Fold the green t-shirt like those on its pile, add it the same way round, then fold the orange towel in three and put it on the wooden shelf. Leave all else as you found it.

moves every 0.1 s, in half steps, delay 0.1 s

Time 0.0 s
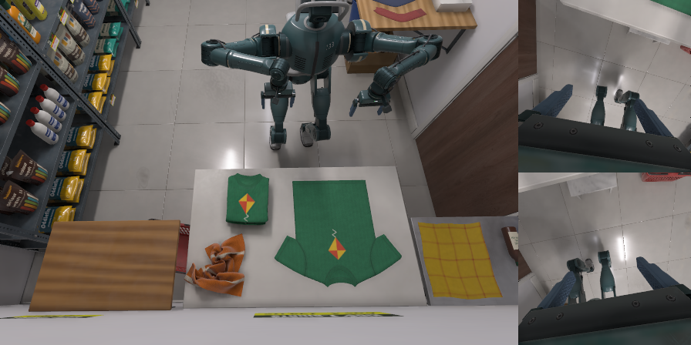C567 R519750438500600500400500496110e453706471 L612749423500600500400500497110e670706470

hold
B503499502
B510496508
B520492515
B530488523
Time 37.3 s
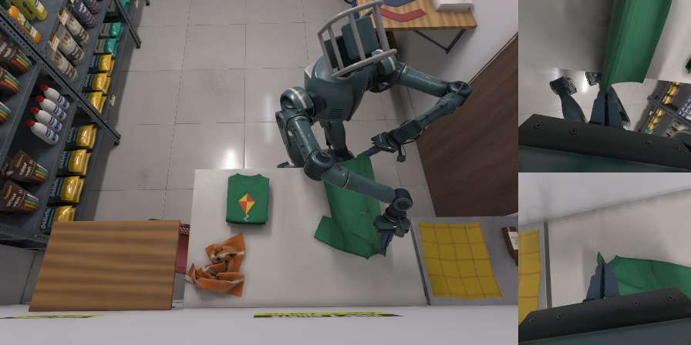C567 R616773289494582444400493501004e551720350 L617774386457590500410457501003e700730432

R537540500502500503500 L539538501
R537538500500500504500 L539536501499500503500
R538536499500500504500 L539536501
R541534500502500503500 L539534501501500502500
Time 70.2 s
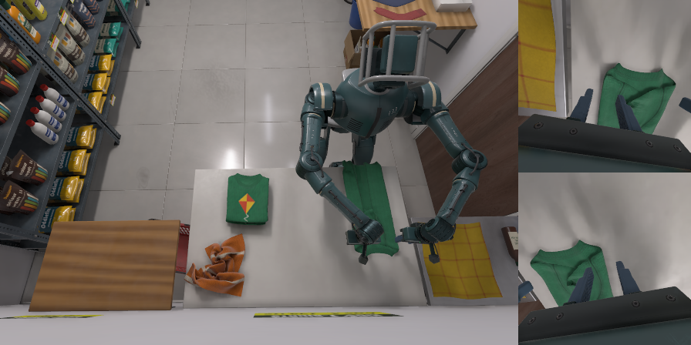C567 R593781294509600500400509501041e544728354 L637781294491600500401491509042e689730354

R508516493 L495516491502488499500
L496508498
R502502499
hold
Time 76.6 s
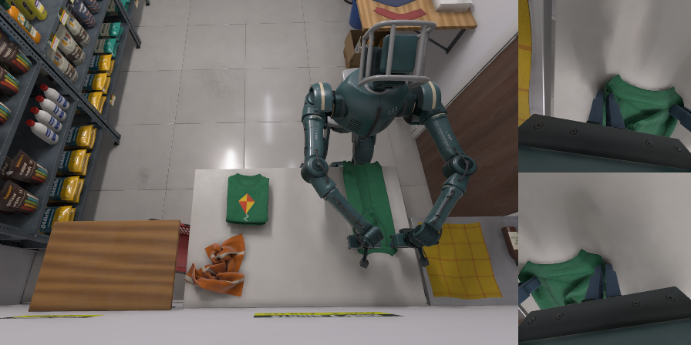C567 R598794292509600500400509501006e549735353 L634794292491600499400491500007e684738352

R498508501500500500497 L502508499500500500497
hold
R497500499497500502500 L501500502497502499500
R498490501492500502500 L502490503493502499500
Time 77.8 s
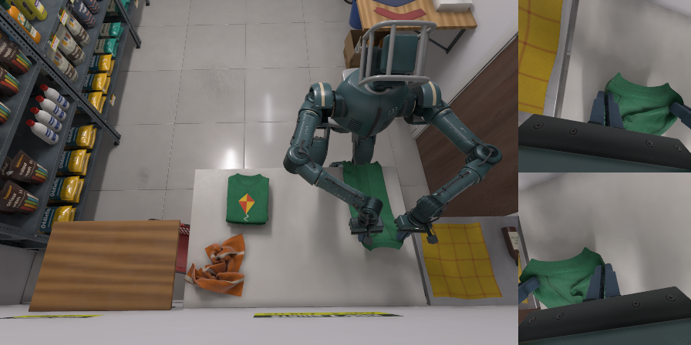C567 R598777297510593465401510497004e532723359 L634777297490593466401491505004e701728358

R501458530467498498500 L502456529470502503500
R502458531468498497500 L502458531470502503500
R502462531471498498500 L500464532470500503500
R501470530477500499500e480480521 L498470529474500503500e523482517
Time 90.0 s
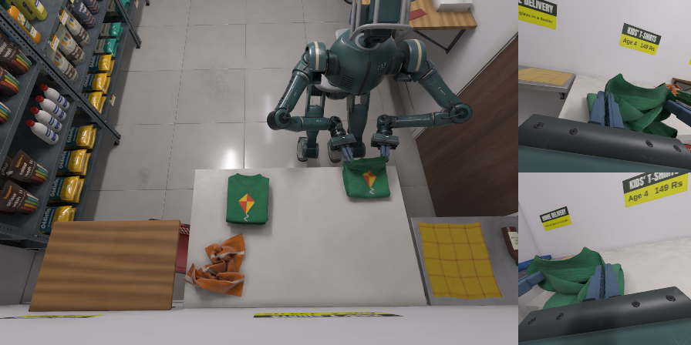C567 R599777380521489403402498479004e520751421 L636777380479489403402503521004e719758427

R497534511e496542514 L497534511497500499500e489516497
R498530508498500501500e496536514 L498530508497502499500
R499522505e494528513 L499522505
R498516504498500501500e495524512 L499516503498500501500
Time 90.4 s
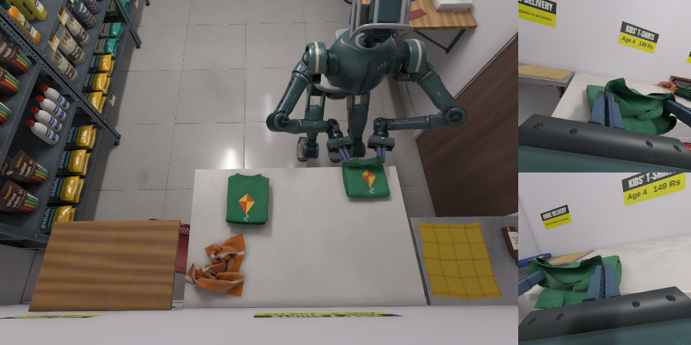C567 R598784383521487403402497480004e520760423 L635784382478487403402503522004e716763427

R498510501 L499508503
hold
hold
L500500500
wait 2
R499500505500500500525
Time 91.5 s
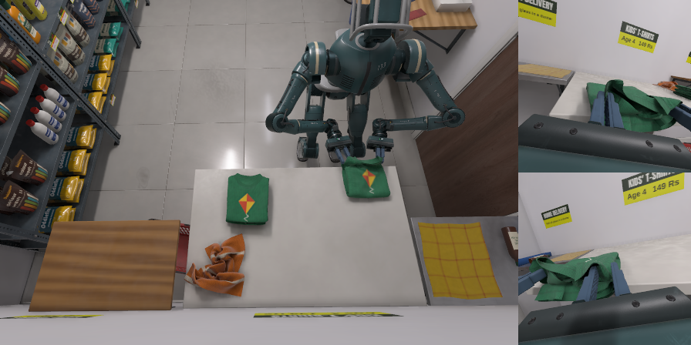C567 R598786385521487403402497480028e519764425 L635785383478486403402503522004e716764427

R498502513e496514509
R499502507
R501500502
hold
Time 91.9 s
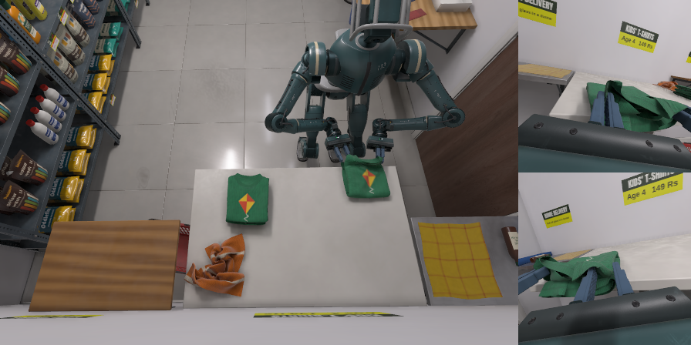C567 R597786387521487403402497480029e518766427 L635785383478486403402503522004e716764427

hold
R498502513499500503500e493514511
R495504528499500507500e487524521
R491508544500502512500e485530527
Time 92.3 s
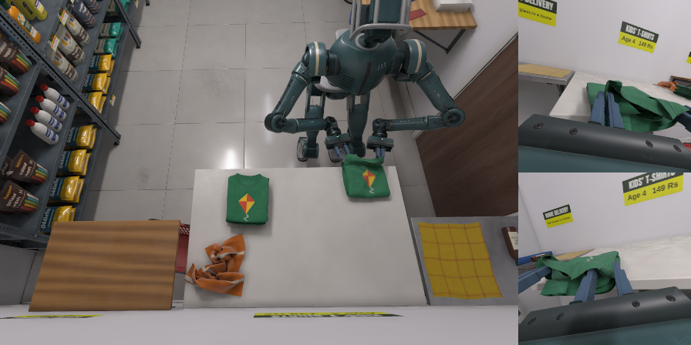C567 R597786389521487403402495480029e518767428 L635786383478486403402503522004e716764427

R489510554497502515500e484536532
R490510552497502520500e486538536
R492508543496502525500e488532532
R498506533496502530500e492524526
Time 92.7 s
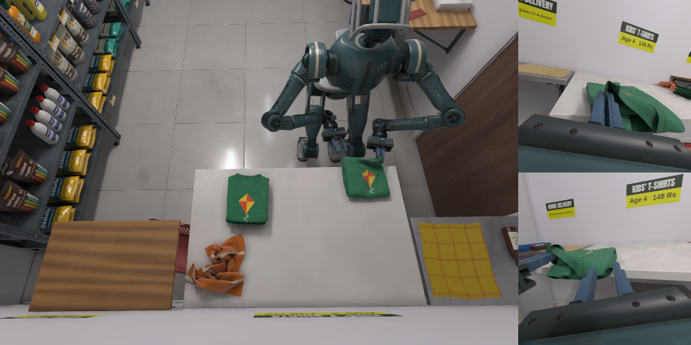C567 R595788400521488403403482481029e514775434 L635785383478486403402503522004e716764427

R500508525496504534500e494522522
R501506518496504534500
R500504516495502532500
R502504515496502534500e499508507
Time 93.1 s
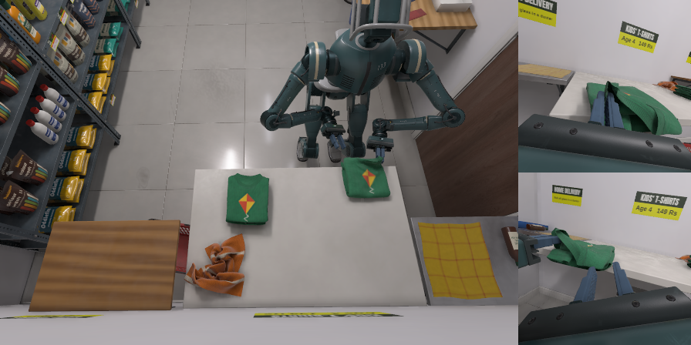C567 R595790405521490403411457485029e513779439 L635785383478486403402503522004e716764427

R501504513496504534500e498514513
R500504509498504533500e499510507
R499504507498504533500
R500504504496502534500e499504505
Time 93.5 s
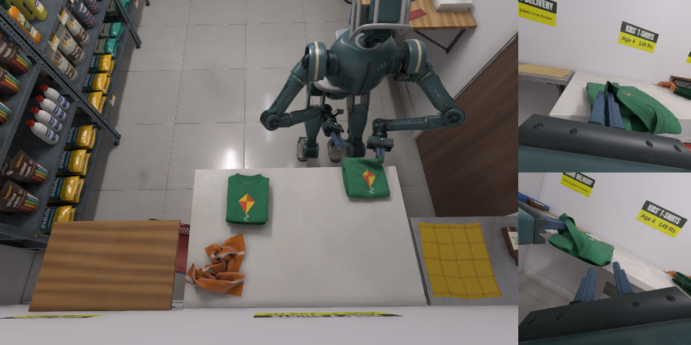C567 R595790408521493402425435488029e512781440 L635786383478486403402503522004e716765427

R502502503495502532500e497508511
R501502502495504532500
R502502499496504534500
R502502496496502534500
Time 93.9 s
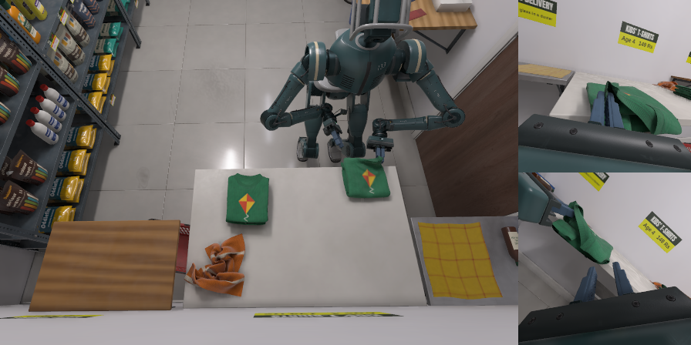C567 R595791408520495402444418492029e513782441 L635785383478486403402503522004e716764427

R504502495496502534500
R503502494496504534500e507504496
R502502492496504534500e503508505
R503502489498504533500
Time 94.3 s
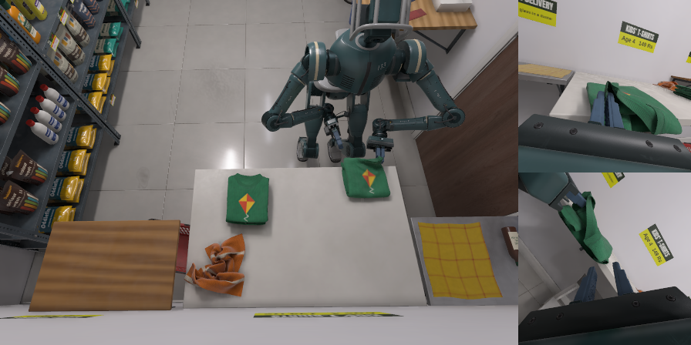C567 R596791407519497402468405496029e514782440 L635786383478486403402503522004e716764427

R505500488498502533500
R505500488496502530500
R503500489496502525500
R501500490497502520500
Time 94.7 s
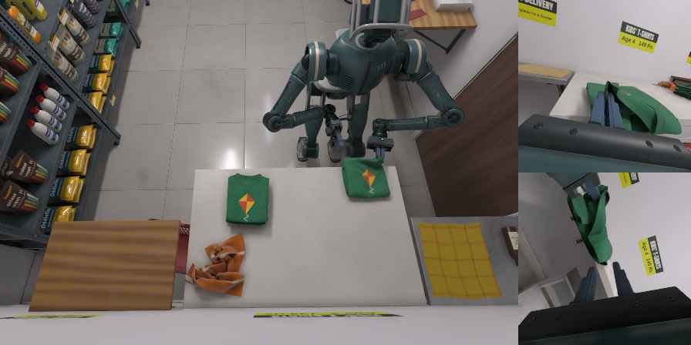C567 R597792405517499402491400499029e515782439 L635785383478486403402503522004e716764427

R501500493499502514500
R501500495
hold
R500500500
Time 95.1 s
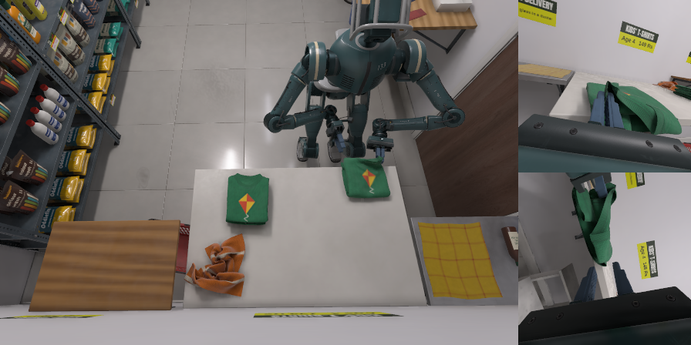C567 R597792403517500401500400500029e516782438 L635785383478486403402503522004e716764427

hold
R498500501500500500520
R496500500
R492500498
R489500497
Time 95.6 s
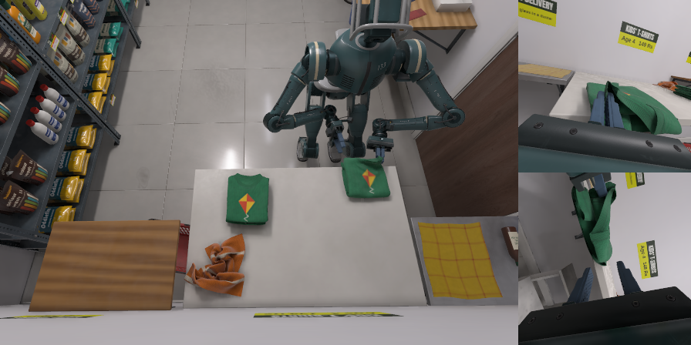C567 R596792403517500401500400500048e516781438 L635785383478486403402503522004e716764427

R489502497
R489502497
R488500495
R490500494
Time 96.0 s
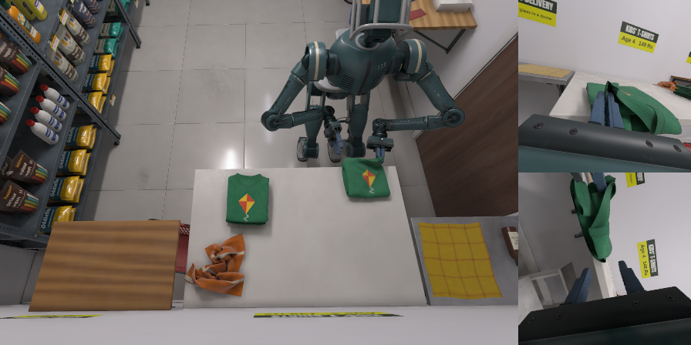C567 R594792402517500401500400500049e513780439 L635785383478486403402503522004e716764427

R491500496
R489500497e490488499
R488500495
R492500493
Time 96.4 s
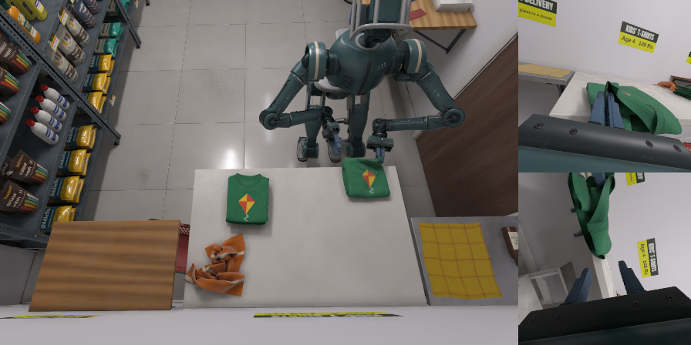C567 R591792401517500401500400500049e511778439 L635786383478486403402503522004e716764427

R492502493
R491502492
R491500492
R492500493
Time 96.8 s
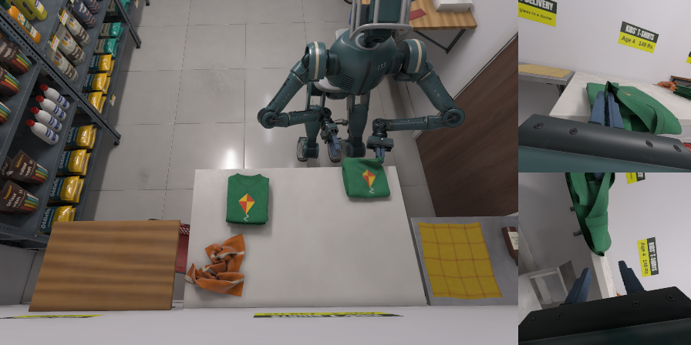C567 R589792400516500401500400500049e509776440 L635785383478486403402503522004e716764427

R492500493
R491502492
R494502490
R499500489
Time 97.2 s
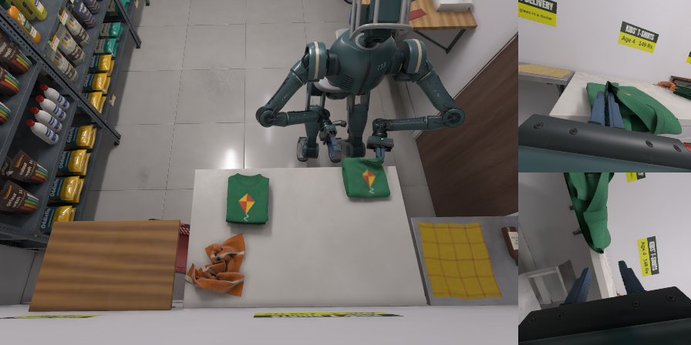C567 R588792398516500401500400500049e507774441 L635785383478486403402503522004e716764427

R499500489
R499500489
R499500489
R499500489
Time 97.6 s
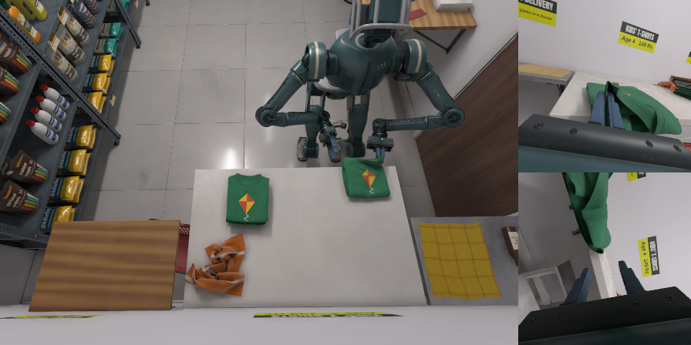C567 R587792396516500401500400500049e507774441 L635785383478486403402503522004e716764427

R499500489
R499500489
R499500489
R500500488
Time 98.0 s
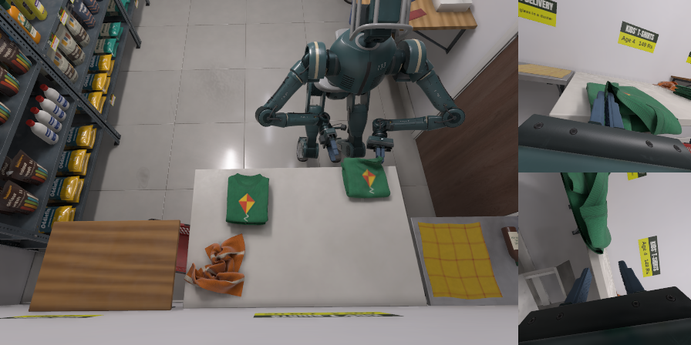C567 R587792393516500401500400500049e506773441 L635785383478486403402503522004e716764427

R500500488
R500500488
R499502489
R499502489
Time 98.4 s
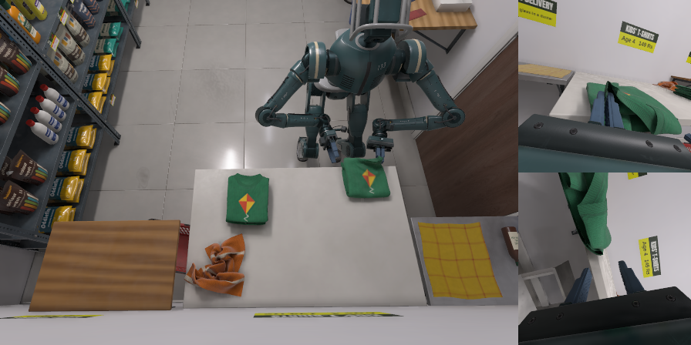C567 R587792391517499401500400500049e506772440 L635785383478486403402503522004e716764427

R500500488
R503500489
R504500491e506494490
R506500490
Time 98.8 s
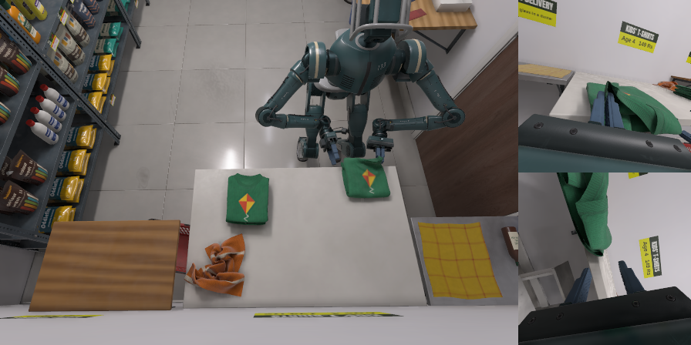C567 R587792388517500401500400500049e507772440 L635785383478486403402503522004e716764427

R506500490
R507500492
R507500492
R508500493
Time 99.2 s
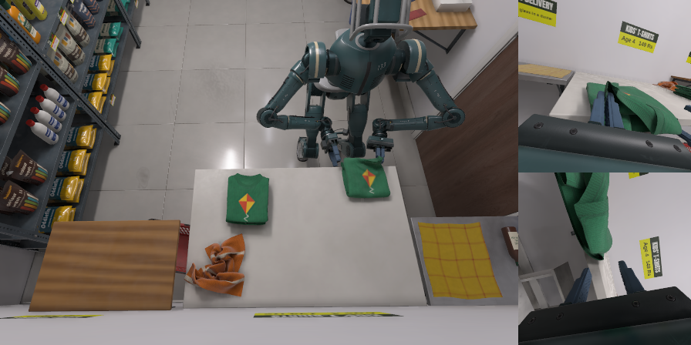C567 R589792386517500401500400500049e508771438 L635785383478486403402503522004e716764427

R510498497
R511498499
R511500499
R511500499
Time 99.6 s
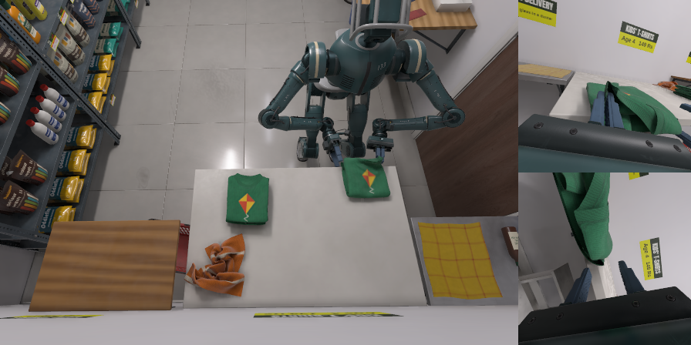C567 R591792385517500401500400500049e510772436 L635785383478486403402503522004e716764427

R512500498
R512500498
R511498499
R511498499
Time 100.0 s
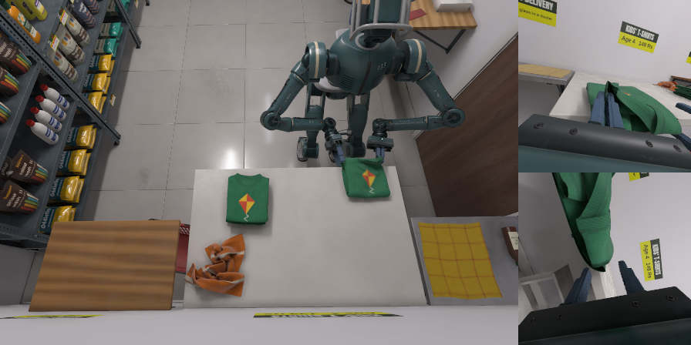C567 R594792385517500401500400500049e512773435 L635785383478486403402503522004e716764427

R512498500
R512498500
R511498499
R511500499
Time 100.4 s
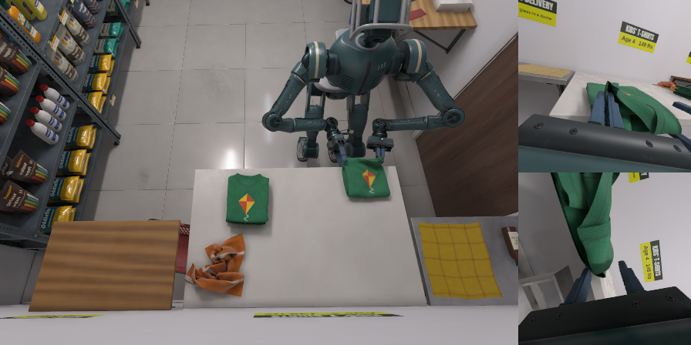C567 R596792385517500401500400500049e514774434 L635785383478486403402503522004e716764427

R511498499
R512498500
R512498500
hold
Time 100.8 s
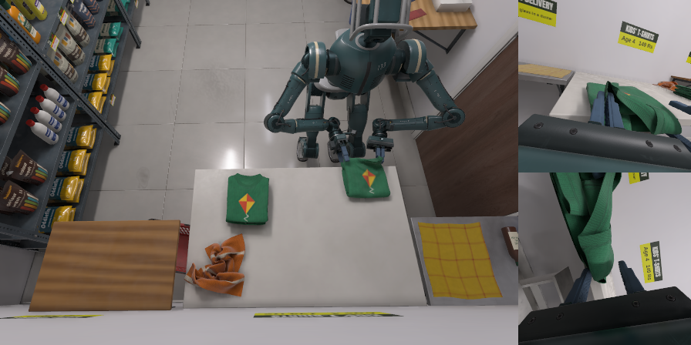C567 R598791385517500401500400500049e516775433 L635785383478486403402503522004e716764427

R503500501
hold
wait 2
R500500500501500502495
Re501494495
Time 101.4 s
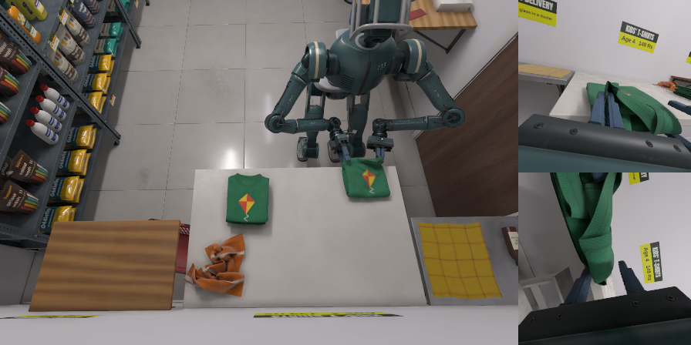C567 R599791385517500401500400500049e517775432 L635785383478486403402503522004e716764427

R500498500500500500495
R500500500502500499495
R500500500502500499495
R500500500500500500495
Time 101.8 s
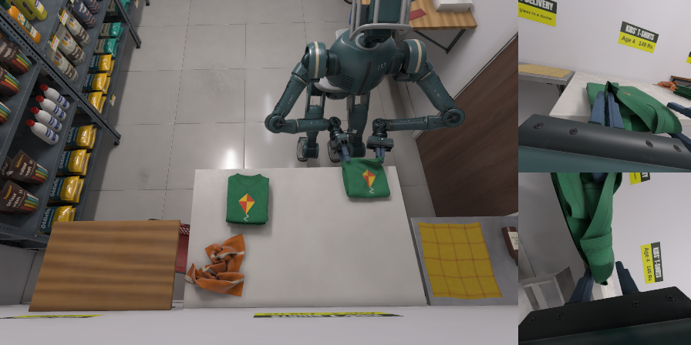C567 R599791385517501401500400499037e517775432 L635785383478486403402503522004e716764427

R500500500500500500495
R500500500500500500495
R500500500500500500495
R500500500500500500495
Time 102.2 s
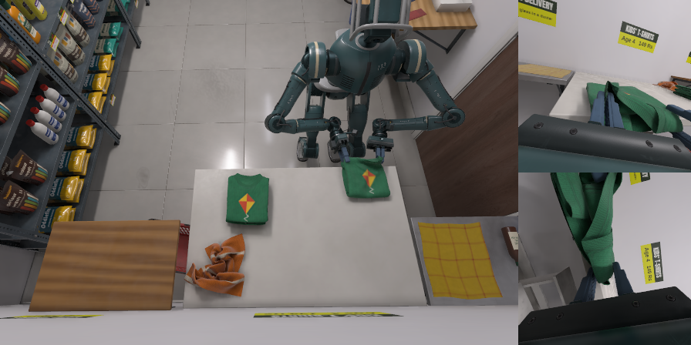C567 R599791385517501401500400499027e517775432 L635785383478486403402503522004e716764427

R500500500500500500495
R500500500500500500495
R500500500500500500495
R500500500500500500495
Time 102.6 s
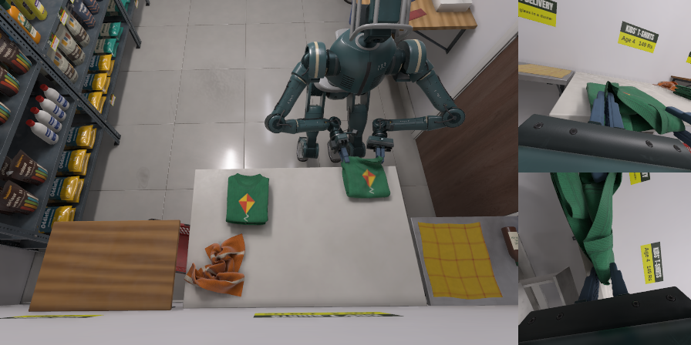C567 R599791385517501401500400499017e517775432 L635785383478486403402503522004e716764427

R500500500500500500495
R500500500500500500495
R500500500500500500496
R500500500500500500497
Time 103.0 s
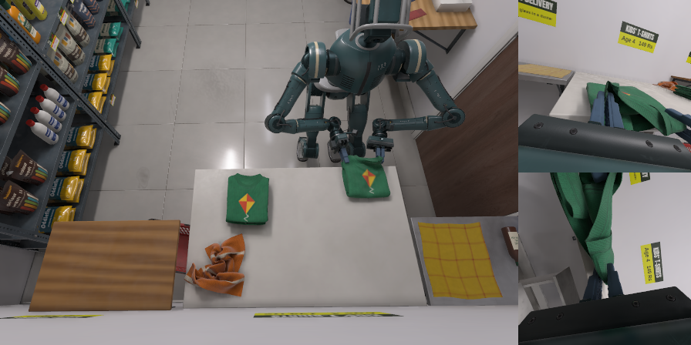C567 R599791385517501401500400499009e517775432 L635785383478486403402503522004e716764427

hold
R500500500500500500497
hold
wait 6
L500502504500500500526
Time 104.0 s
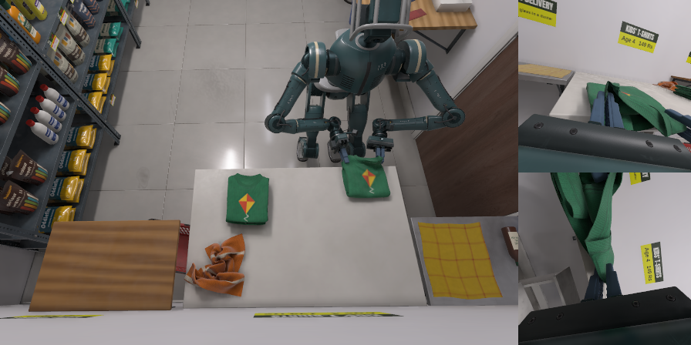C567 R599791385517501401500400499007e517775432 L635785383478486403402503522004e716764427

L501502511
L502502512
L502502512
L502502512
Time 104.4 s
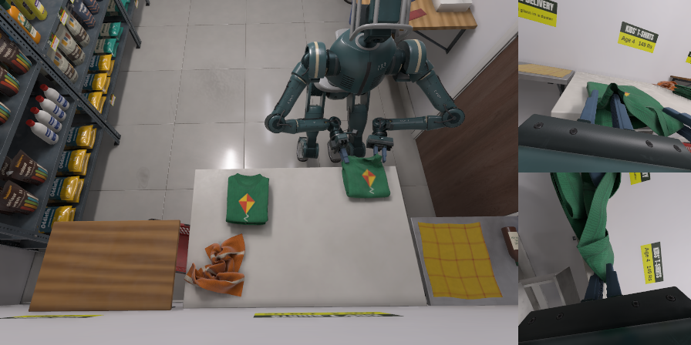C567 R599791385517501401500400499007e517775432 L635786385478486403402503522028e716765427

L501502511
L501502506
hold
hold
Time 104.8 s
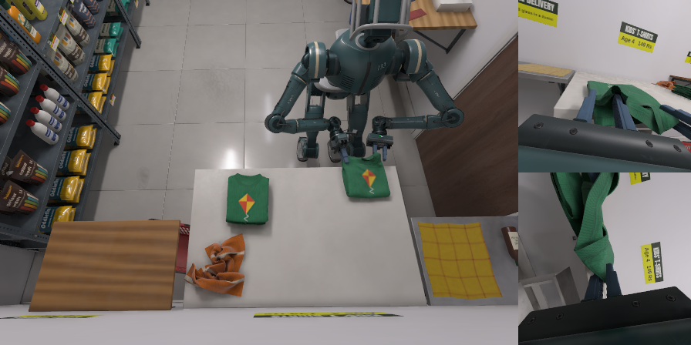C567 R599791385517501401500400499007e517775432 L635786387478486403402503522030e716766428

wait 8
L503502514500500496535
L510504529500498491500e510512513
L515506542498498488500e518524524
L518508552497498483500e523530533
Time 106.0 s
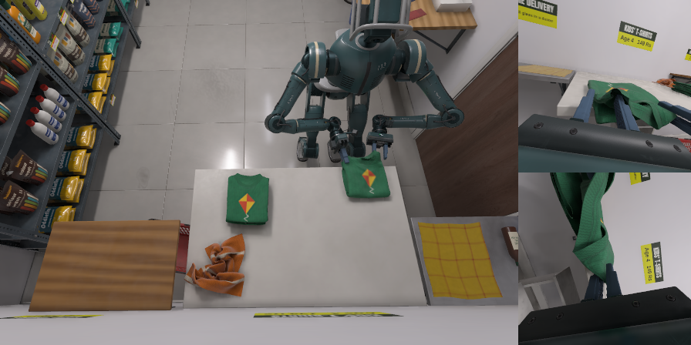C567 R599791385517501401500400499007e517775432 L636787390478487403402506521041e717767429

L519510545497498479500e524524535
L518508531497498474500e521510525
L517508518495498471500e521504520
L515508510496498468500e522504522
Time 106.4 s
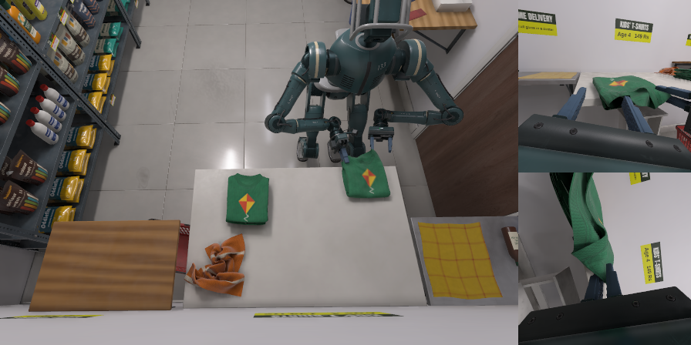C567 R599791385517501401500400499007e517775432 L640788399478488403404522519065e722772436

L513506506495496466500
L513504506495496466500
L514504504495498466500
L513506502495498466500
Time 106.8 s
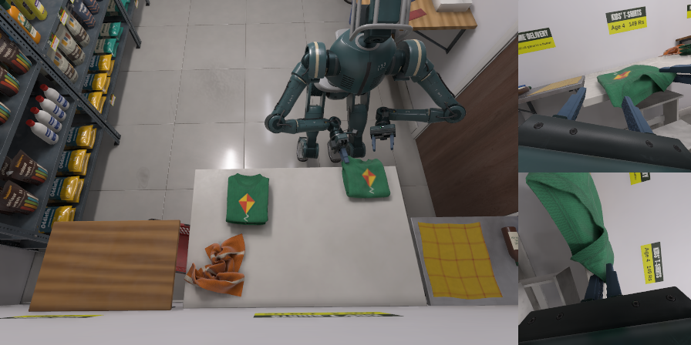C567 R599791385517501401500400499007e517775432 L643790401477491403413547516065e726772439

L508506502495496466500
L505504501497496467500e509502511
L505504501497496467500
L505506501495496466500
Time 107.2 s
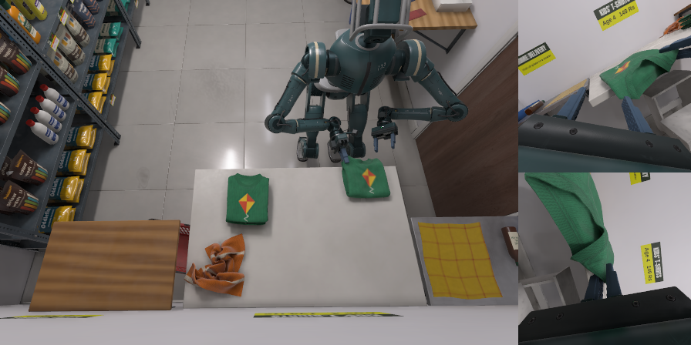C567 R599791385517501401500400499007e517775432 L645791402477493403428568512065e728770441

L503506498495498466500
L503506494496498468500
R500500500 L503504489495496466500
L501504486496496465500e492490486
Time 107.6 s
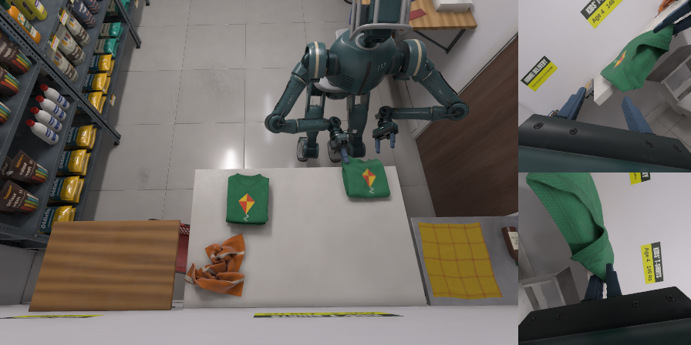C567 R599791385517501401500400499007e517775432 L646792401478496403447585508065e728770441

L502504483496498468500e493484483
L503506480495498466500
L501506477496496465500
L501504474496496468500
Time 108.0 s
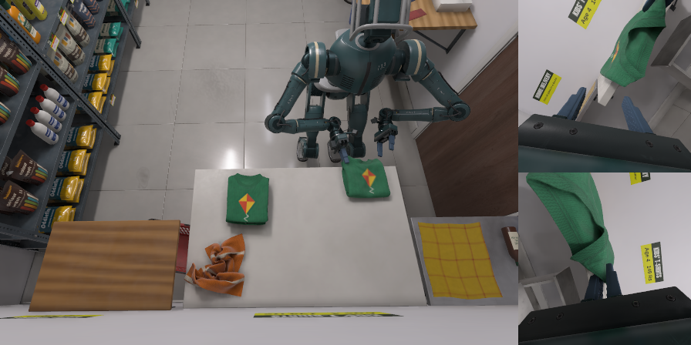C567 R599791385517501401500400499007e517775432 L647793398479498402471596504065e727767438

L502504476495498471500
L502506478497498474500
L500504484498498480500
L500502488499498487500
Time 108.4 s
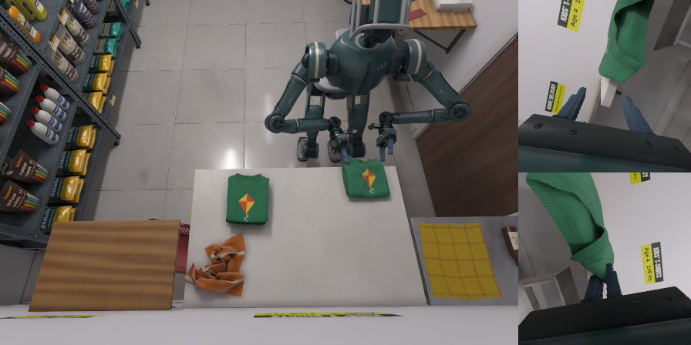C567 R599791385517501401500400499007e517775432 L647794392481500402494600501065e726765435

hold
L499500498499500498500
hold
hold
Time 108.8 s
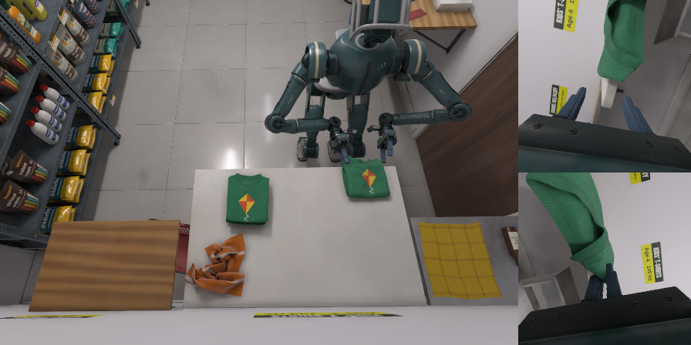C567 R599791385517501401500400499007e517775432 L647795391482500402500600500065e725765435

L500500500500500500515
L500500496
L498502492e493494492
L495502491501500502500
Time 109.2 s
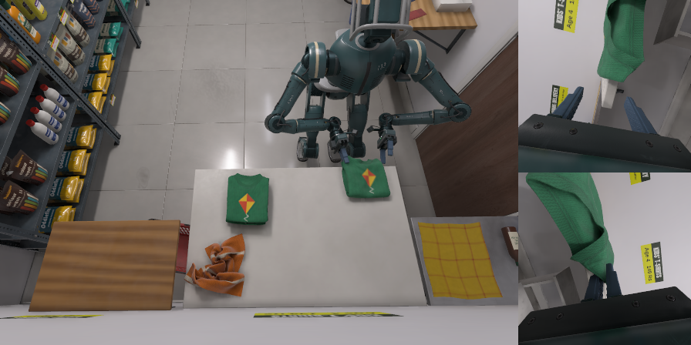C567 R599791385517501401500400499007e517775432 L647795390482500402501600500078e725764435

L494502490
L496502489
L494502490
L493502492
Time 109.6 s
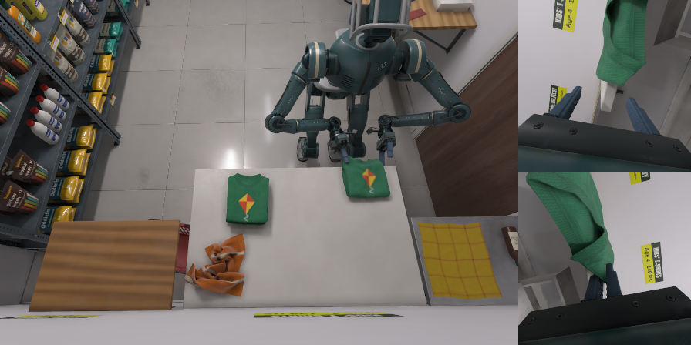C567 R599791385517501401500400499007e517775432 L646795388482500402500600500080e724764433

L493502492
L492502493
L489500497
L489500497
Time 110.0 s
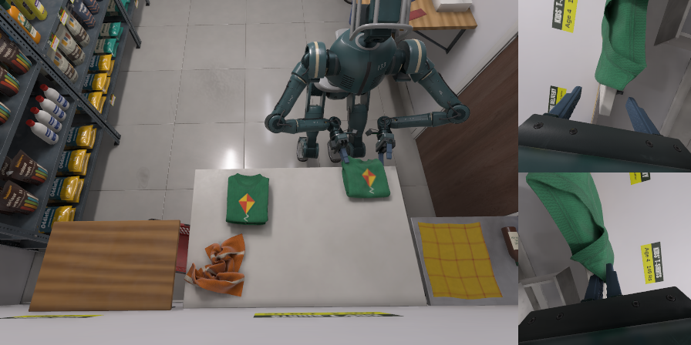C567 R599791385517501401500400499007e517775432 L644796386482500402500600500080e722764432

L491500496
L489500497
L489500497
L489500497
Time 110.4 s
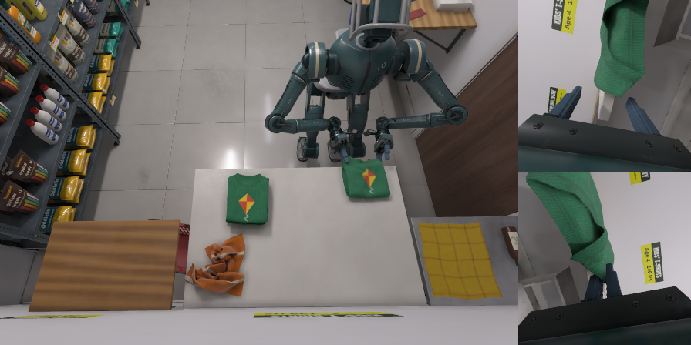C567 R599791385517501401500400499007e517775432 L642796385482500402500600500080e720765431

L490500499
L488500500
L488500500
L489500497
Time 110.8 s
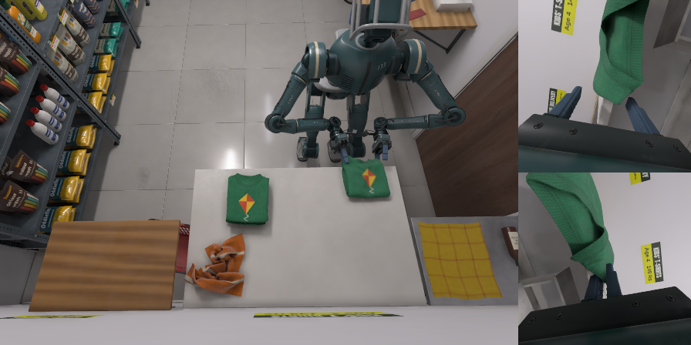C567 R599791385517501401500400499007e517775432 L640795385482500402500600500080e718766429

L489500497
L488500500
L488500500
L490500499
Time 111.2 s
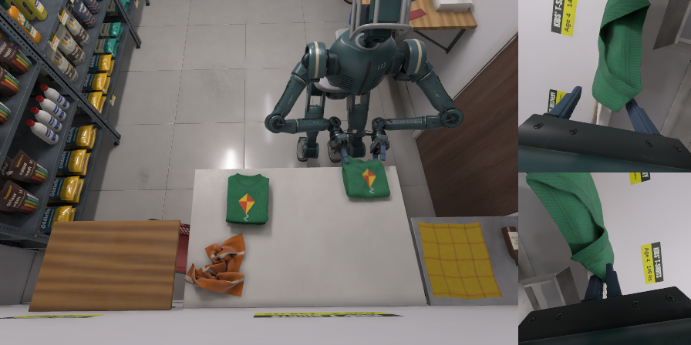C567 R599791385517501401500400499007e517775432 L637795385482500402500600500080e716767428

L490500499e488498491
L488500500
L490496499
L496492500
